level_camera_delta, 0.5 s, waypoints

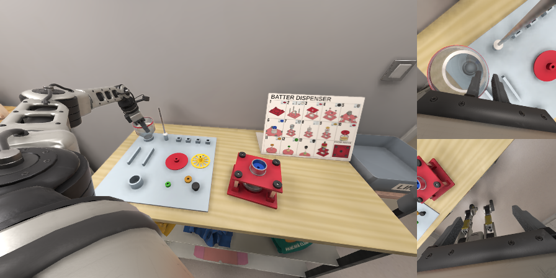R 338 200 60, 0 100 0, 78 0 -63, 110. L -327 419 602, 22 97 15, 56 0 -83, 24. Base. Head 39 39. Camera 529, 0 63 78, 100 0 0

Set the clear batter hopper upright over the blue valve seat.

L500496500500500500476 B500500500
